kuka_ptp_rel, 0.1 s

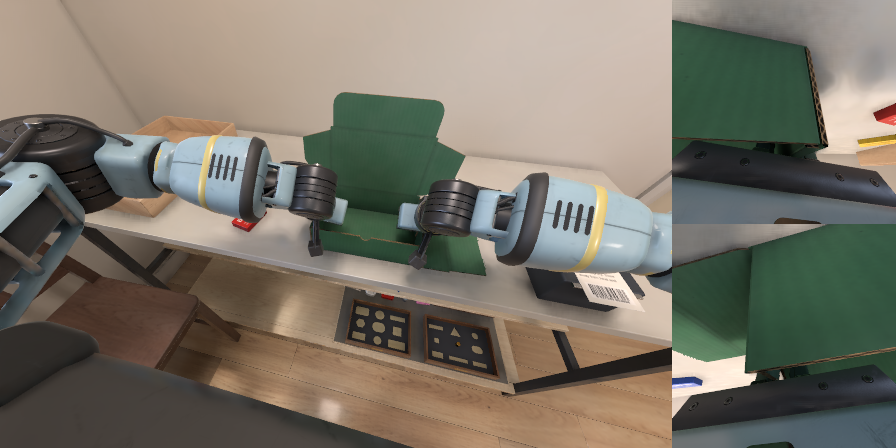R joints 121 28 -99 103 51 -73 82, 611 -91 22, 57 2 -82, -3 100 0, 12. L joints 126 31 -104 109 52 -81 83, 590 138 30, 56 13 -82, -2 99 15, 18. Torso joints 308. Base. Camera 221 17 426, 65 15 -74, 22 -98 0

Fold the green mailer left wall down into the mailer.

R: PTP_REL {A1 -0.06, A2 -0.11, A3 0.00, A4 -0.14, A5 0.08, A6 -0.10, A7 0.15}
L: PTP_REL {A1 0.04, A2 0.44, A3 -0.06, A4 0.18, A5 0.14, A6 0.86, A7 0.20}
L: GRIP(18.1)
